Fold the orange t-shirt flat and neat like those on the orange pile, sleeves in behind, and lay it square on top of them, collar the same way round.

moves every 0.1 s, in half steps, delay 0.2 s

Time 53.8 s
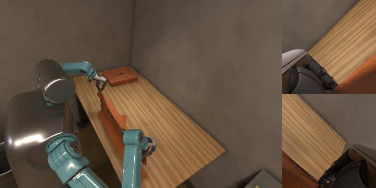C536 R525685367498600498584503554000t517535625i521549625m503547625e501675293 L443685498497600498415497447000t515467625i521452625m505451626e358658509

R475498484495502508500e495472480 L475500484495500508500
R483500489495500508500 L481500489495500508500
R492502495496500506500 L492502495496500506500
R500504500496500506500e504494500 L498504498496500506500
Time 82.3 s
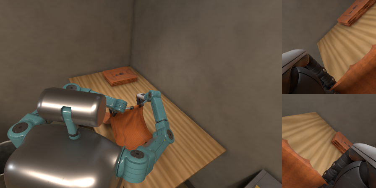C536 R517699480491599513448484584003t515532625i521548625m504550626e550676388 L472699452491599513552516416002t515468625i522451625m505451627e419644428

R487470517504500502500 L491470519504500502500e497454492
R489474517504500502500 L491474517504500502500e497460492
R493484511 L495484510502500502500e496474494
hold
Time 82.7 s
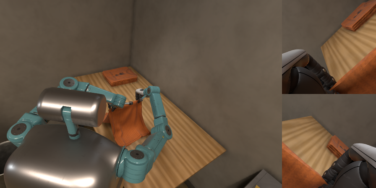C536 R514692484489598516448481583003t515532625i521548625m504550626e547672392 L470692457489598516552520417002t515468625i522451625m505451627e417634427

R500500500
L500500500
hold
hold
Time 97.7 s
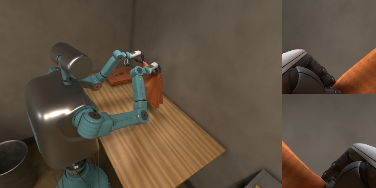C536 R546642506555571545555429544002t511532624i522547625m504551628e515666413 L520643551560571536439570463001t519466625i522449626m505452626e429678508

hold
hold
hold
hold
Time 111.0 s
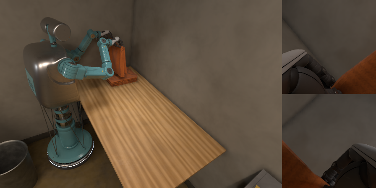C536 R467642625552571548552429548002t511532624i521547625m504551628e448668532 L439642669555571545445571455001t519466625i522449626m505452626e354680623

hold
hold
hold
hold
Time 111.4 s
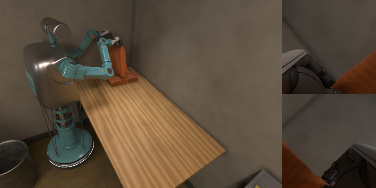C536 R467642625552571548552429548002t511532624i521547625m504551628e448668532 L439642669555571545445571455001t519466625i522449626m505452626e354680623

hold
hold
hold
hold
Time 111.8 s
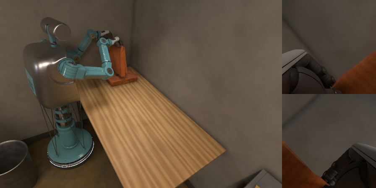C536 R467642625552571548552429548002t511532624i521547625m504551628e448668532 L439642669555571545445571455001t519466625i522449626m505452626e354680623

hold
hold
hold
hold
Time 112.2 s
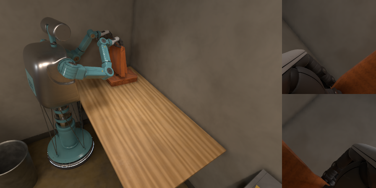C536 R467642625552571548552429548002t511532624i521547625m504551628e448668532 L439642669555571545445571455001t519466625i522449626m505452626e354680623

hold
R552500533506498494500 L554500532506500494500e518476505
R607500567511498489500 L609500567509500487500e535444514
R625506574511500489500 L623504576511500487500e539424519
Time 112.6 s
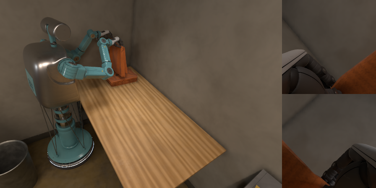C536 R468642625552570549551429548002t511532624i521547625m504551628e448668532 L440642669555570545446571455001t519466625i522449626m505452626e354680623

R600508561509500489500 L596506562509500489500e535428514
R575506549509498491500e495460520 L572506551507500489500e540438497
R567506544509498491500e495448522 L567506546507500489500t502460480e553436482
R561520536508500493500e493450520 L561518538507500491500
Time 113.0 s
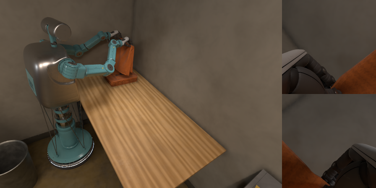C536 R491643640557563553546422543002t511532624i521547625m504552628e449661535 L463643684560563549451578460001t519466625i522449626m505452626e361666626

R544536525506500494500e491468517 L544536525506500494500
R523558514e493492509 L521560513
R508582505500500500500e496510500 L508584503500500500500
R494596494496500504500e507522489 L494598496498500504500
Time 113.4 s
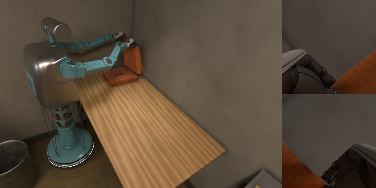C536 R502649647560558556542418540002t511533624i521547625m504552628e447651539 L474648691563558552456582463001t519466625i522449626m505452626e371654621

R479594483494500506500e520534475 L477594484496500506500
R462584474493500509500e524544464 L458582477495500508500
R450574469493500509500e523546460 L450574469491500509500
R448564467491500511500 L450566465491500511500
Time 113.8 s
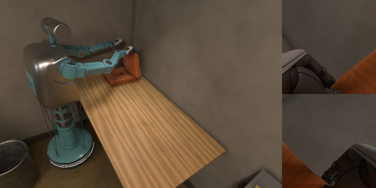C536 R499668645558561554544421542002t511532624i521547625m504552628e449656537 L472668689561561550453579462001t519466625i522449626m505452626e370664619

R450562467489500511500 L452564465491500511500
R462546474491500509500 L462548474493500509500
L481524489
R498504498
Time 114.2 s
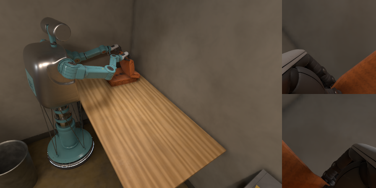C536 R488682638553568550550427547002t511532624i521547625m504552628e453665529 L461682682557568547448573457001t519466625i522449626m505452626e358681619

hold
R500500500
hold
hold
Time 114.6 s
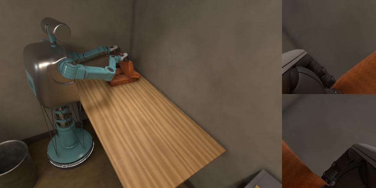C536 R487684637552570549551428548002t511532624i521547625m504551628e453666528 L460683681556569546447572456001t519466625i522449626m505452626e355683619

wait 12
R481522489498500504500 L481522489496502504500
R464544478494500506500 L462544478493502509500
R456554473493500509500 L454554473493500511500
R460548475493498509500 L460548473493500511500
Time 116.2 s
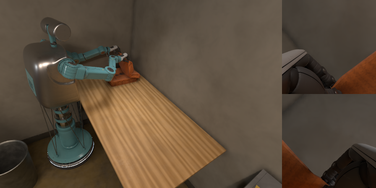C536 R486685636552570549551429548002t511532624i521547625m504551628e453667527 L458685680555570545446571456001t519466625i522449626m505452626e354685619

R477532484 L475530484
R491512493498500502500 L492512495
R498500500
Re502492502
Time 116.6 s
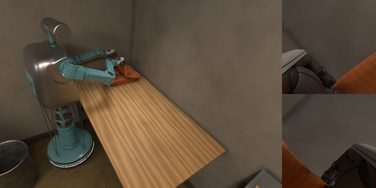C536 R478695631548575546554434552002t511532625i521547625m504551628e453673523 L450695675551576542441565452001t519466625i522449626m505452626e346691618

hold
hold
R500500500498500500500
R500500500 Le505506492
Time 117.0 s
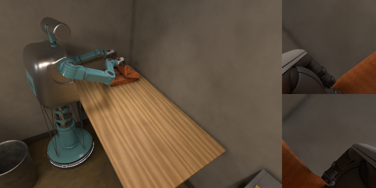C536 R478695631547575546555434552002t511532625i521547625m504551628e453672524 L450695675551576541441565452001t519466625i522449626m505452626e346691618

L500498500e516512477
Le522516466
Le526516464
Le524512466
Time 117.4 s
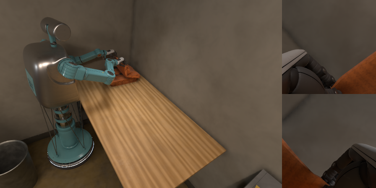C536 R478695631548576545555435552002t511532625i521547625m504551628e453672524 L450695675551576541441565452001t519466625i522449626m505452626e347692615

L500502500
hold
hold
hold
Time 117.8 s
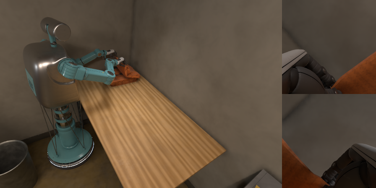C536 R478695631548576545555435552002t511532625i521547625m504551628e453672524 L450695675551576541441565452001t519466625i522449626m505452626e351695609

R483520489496500504500 L485518489496500504500e478510505
R466540478493500509500 L469538480493500509500e455516511
R456552473491500509500 L456554473491500511500e445520510
R456556473491500511500 L454556471489500511500
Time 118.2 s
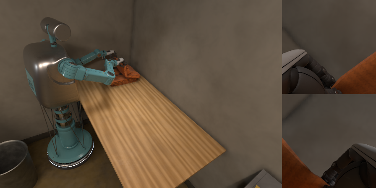C536 R477697630547577544556436553002t511532625i521547625m504551627e453673523 L449696674550577541440564452001t519466625i522449626m505452626e350695610

R458556473489502511500 L456556471489500511500
R462548474491502511500m502483490 L464548476493500511500
R475528486494500506500 L477528487496500506500
L492510497
